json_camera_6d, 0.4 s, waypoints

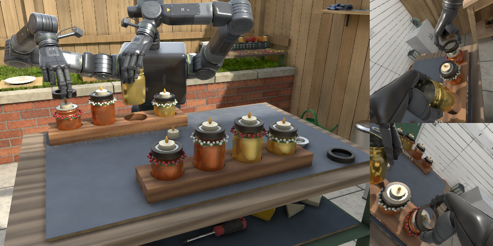R -381 -101 997, 1 94 35, 51 30 -81, 67, tips 15 6 125, 24 88 125, 6 87 125, -10 42 56, -22 42 51. L -172 -155 1064, -1 94 34, 44 -31 84, 73, tips 16 -6 125, 20 -96 127, 4 -91 125, -13 -92 121, -28 -94 108. Base. Camera 1290, 0 -93 -36
{"right": {"position": [-0.381, -0.101, 0.997], "rotation": [0.862, -0.182, 0.473, 0.507, 0.297, -0.809], "gripper": 0.067, "thumb": [0.015, 0.006, 0.125], "index": [0.024, 0.088, 0.125], "middle": [0.006, 0.087, 0.125], "ring": [-0.010, 0.042, 0.056], "little": [-0.022, 0.042, 0.051]}, "left": {"position": [-0.172, -0.155, 1.064], "rotation": [-0.897, -0.157, 0.413, 0.442, -0.305, 0.843], "gripper": 0.073, "thumb": [0.016, -0.006, 0.125], "index": [0.020, -0.096, 0.127], "middle": [0.004, -0.091, 0.125], "ring": [-0.013, -0.092, 0.121], "little": [-0.028, -0.094, 0.108]}, "base": [0.000, 0.000, 0.000]}

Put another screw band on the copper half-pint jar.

{"right": {"position": [-0.381, -0.101, 0.997], "rotation": [0.862, -0.181, 0.474, 0.508, 0.297, -0.809], "gripper": 0.052, "thumb": [0.017, 0.041, 0.120], "index": [0.023, 0.069, 0.124], "middle": [0.006, 0.071, 0.123], "ring": [-0.010, 0.043, 0.056], "little": [-0.021, 0.041, 0.052]}, "left": {"position": [-0.175, -0.125, 1.078], "rotation": [-0.894, -0.161, 0.418, 0.448, -0.304, 0.841], "gripper": 0.058, "thumb": [0.017, -0.039, 0.120], "index": [0.019, -0.086, 0.129], "middle": [0.004, -0.079, 0.124], "ring": [-0.013, -0.092, 0.121], "little": [-0.028, -0.094, 0.108]}, "base": [0.000, 0.000, 0.000]}
